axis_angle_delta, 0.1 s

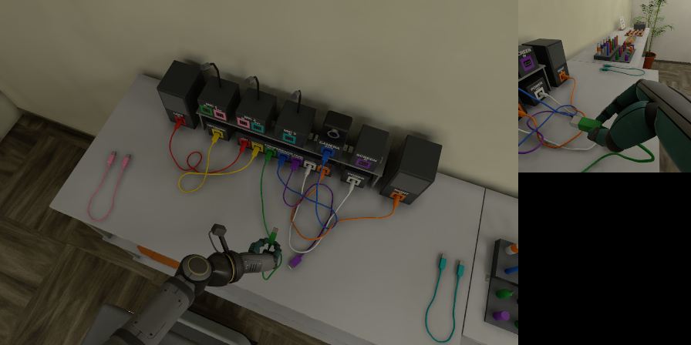R 438 -169 154, 72 -1 -69, -1 -100 0, 3, tips 13 28 104, 13 49 105, 6 39 52. Base. Camera 233 -233 1000, 39 17 -91, 37 -93 -1

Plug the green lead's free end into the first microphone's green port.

position: 0.0 0.0 0.0; rotation: 0.47 0.86 -0.17 0.1; gripper: 0.0; thumb: 0.2 1.4 -0.5; index: 0.2 -1.3 -0.5; middle: 0.0 0.0 0.0
base: 0.0 0.0 0.0
